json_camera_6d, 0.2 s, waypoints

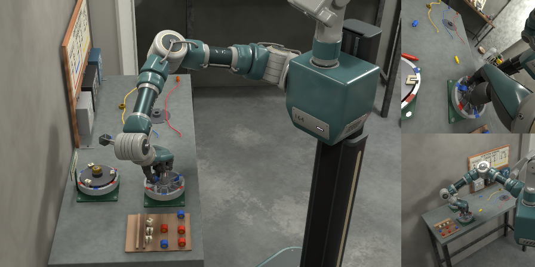R -129 123 1633, 4 78 62, 46 -56 68, 2, tips 15 35 124, 16 60 125, 7 45 62, -10 42 56, -22 42 51. Base. Camera 1063, 1 -83 -55
{"arm": {"position": [-0.129, 0.123, 1.633], "rotation": [-0.886, -0.262, 0.382, 0.462, -0.565, 0.684], "gripper": 0.002, "thumb": [0.015, 0.035, 0.124], "index": [0.016, 0.060, 0.125], "middle": [0.007, 0.045, 0.062], "ring": [-0.010, 0.042, 0.056], "little": [-0.022, 0.042, 0.051]}, "base": [0.000, 0.000, 0.000]}

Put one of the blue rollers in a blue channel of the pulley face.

{"arm": {"position": [-0.129, 0.123, 1.636], "rotation": [-0.886, -0.259, 0.384, 0.464, -0.502, 0.730], "gripper": 0.001, "thumb": [0.016, 0.048, 0.120], "index": [0.018, 0.046, 0.121], "middle": [0.007, 0.045, 0.062], "ring": [-0.010, 0.042, 0.056], "little": [-0.022, 0.042, 0.051]}, "base": [0.000, 0.000, 0.000]}
